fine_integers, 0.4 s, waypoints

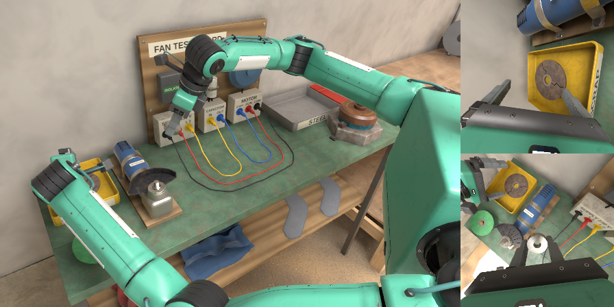R 671 -85 197, 38 10 -92, 20 -98 -3, 40. L 882 70 76, 51 -61 -61, -39 47 -79, 110. Camera 328 533 656, 23 -76 -61, -94 -33 6
67075,-8468,19730,-29980,-2979,-6090,3970,88242,6960,7555,-8746,24232,-11872,11000

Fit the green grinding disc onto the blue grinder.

67069,-8468,19757,-29982,-2979,-6095,2843,87747,7479,9031,-8751,24258,-11874,11000
